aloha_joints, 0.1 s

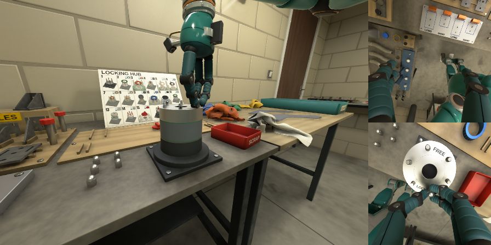R joints 105 91 -69 131 108 -89 136, 366 -255 999, 0 0 -100, 32 -95 0, 1, tips 0 -10 145, 12 7 146, -12 7 146. L joints 27 135 19 85 -44 113 -72, 339 403 1263, 0 0 -100, 0 -100 0, 126, tips 0 75 145, 12 -74 147, -12 -74 147. Torso joints 434. Base. Head -40 15. Camera 175 -60 1019, 74 -62 -26, -64 -77 0
[0.477, 2.357, 0.329, 1.482, -0.769, 1.981, -1.258, 1.00, 0.000, 0.075, 0.145, 0.012, -0.074, 0.147, -0.012, -0.074, 0.147, 1.835, 1.588, -1.202, 2.283, 1.889, -1.561, 2.369, 0.01, 0.000, -0.010, 0.145, 0.012, 0.007, 0.146, -0.012, 0.007, 0.146, 0.434, 0.000, 0.000, 0.000, -0.698, 0.262]

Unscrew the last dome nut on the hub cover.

[0.469, 2.357, 0.329, 1.486, -0.768, 1.975, -1.257, 1.00, 0.000, 0.075, 0.145, 0.012, -0.074, 0.147, -0.012, -0.074, 0.147, 1.809, 1.590, -1.183, 2.285, 1.884, -1.562, 1.869, 0.00, 0.000, 0.000, 0.140, 0.012, 0.000, 0.143, -0.012, 0.001, 0.143, 0.435, 0.000, 0.000, 0.000, -0.697, 0.262]
